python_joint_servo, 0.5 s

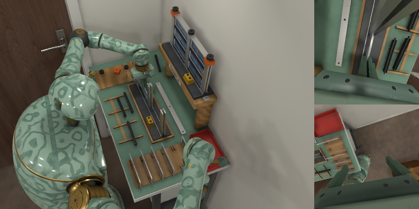R joints 140 54 -111 114 -102 112 -161, 438 -257 268, 1 0 -100, 0 -100 0, 110. L joints 108 76 -107 108 -108 88 -83, 450 372 79, 0 -19 -98, -100 -4 1, 2. Torso joints 261. Base. Camera 176 -625 1259, 20 58 -79, 95 -32 1
right.servo_j([2.452, 0.950, -1.946, 1.990, -1.779, 1.947, -2.805])
right.gripper.move(0.110)
left.servo_j([1.883, 1.318, -1.872, 1.878, -1.878, 1.529, -1.454])
left.gripper.move(0.002)
torso.move(0.261)
base.move(0.000, 0.000, 0.000)

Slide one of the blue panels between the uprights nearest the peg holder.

left.servo_j([1.840, 1.311, -1.877, 1.868, -1.878, 1.472, -1.437])
left.gripper.move(0.000)
